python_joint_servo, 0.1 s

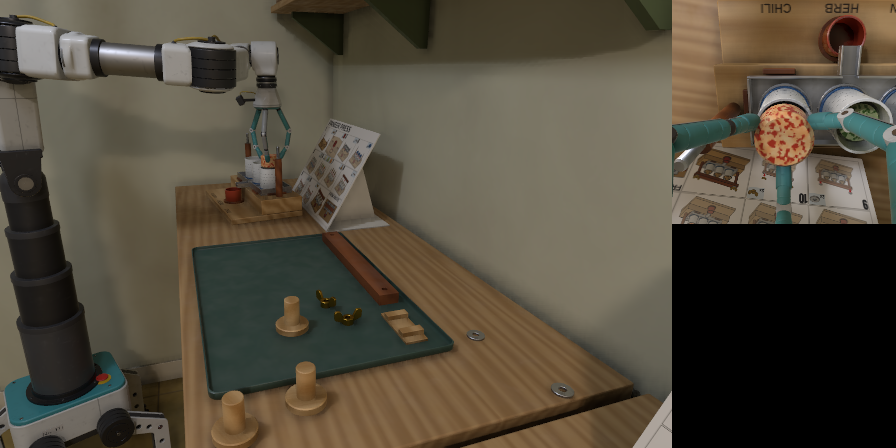R joints 85 38 -82 96 86 -95 10, 626 -174 172, 1 0 -100, 68 73 0, 49, tips 0 -31 199, 27 15 199, -27 15 199. Torso joints 429. Base. Camera -89 -1382 426, 60 74 -32, 78 -63 1
arm.servo_j([1.486, 0.662, -1.425, 1.667, 1.494, -1.664, 0.171])
arm.gripper.move(0.049)
arm.move_thumb(0.000, -0.031, 0.199)
arm.move_index(0.027, 0.015, 0.199)
arm.move_middle(-0.027, 0.015, 0.199)
torso.move(0.429)
base.move(0.000, 0.000, 0.000)

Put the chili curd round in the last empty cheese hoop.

arm.servo_j([1.485, 0.661, -1.426, 1.666, 1.493, -1.663, 0.170])
arm.gripper.move(0.035)
arm.move_thumb(0.000, -0.023, 0.198)
arm.move_index(0.017, 0.008, 0.197)
arm.move_middle(-0.016, 0.008, 0.197)
